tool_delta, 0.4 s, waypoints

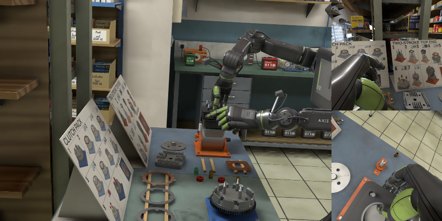R 223 442 1634, -17 92 -36, -6 35 93, 25, tips 15 28 124, 21 68 125, 4 68 125, -13 67 122, -28 63 109. L 208 397 1283, -46 62 63, 86 48 15, 67, tips 15 9 124, 15 -103 125, 6 -43 74, -10 -40 66, -21 -39 60. Base. Camera 611, 1 27 96, 100 -5 0

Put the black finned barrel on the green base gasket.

R500500500500501500513t500491500i500508500m500508500r500506500l500509500 L500500500500500500501t500501499i500500500m500500500r500499499l500500500 B500500500
